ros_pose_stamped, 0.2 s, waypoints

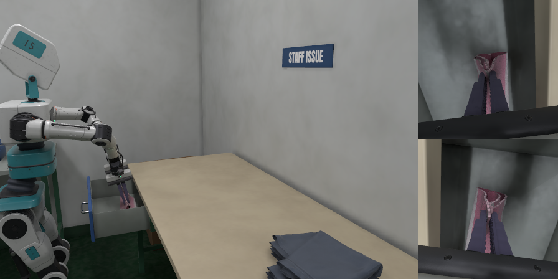R 462 -10 727, 19 0 -98, -98 0 -19, 8. L 462 198 727, 19 0 -98, 98 0 19, 7. Base. Camera 306 -1814 1441, 33 92 -21, 94 -34 -2
right_pose: {position: {x: 0.4621, y: -0.0100, z: 0.7270}, orientation: {x: -0.706, y: 0.702, z: -0.065, w: 0.067}}
right_gripper: {position: 0.0079}
left_pose: {position: {x: 0.4623, y: 0.1982, z: 0.7265}, orientation: {x: 0.703, y: 0.705, z: 0.065, w: 0.067}}
left_gripper: {position: 0.0075}
base: {forward: 0.0000, left: 0.0000, turn_left: 0.000}

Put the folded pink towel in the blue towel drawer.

right_pose: {position: {x: 0.4498, y: -0.0105, z: 0.7119}, orientation: {x: -0.707, y: 0.703, z: -0.058, w: 0.056}}
right_gripper: {position: 0.0060}
left_pose: {position: {x: 0.4503, y: 0.1990, z: 0.7122}, orientation: {x: 0.703, y: 0.707, z: 0.056, w: 0.055}}
left_gripper: {position: 0.0055}
base: {forward: -0.0001, left: 0.0000, turn_left: 0.000}
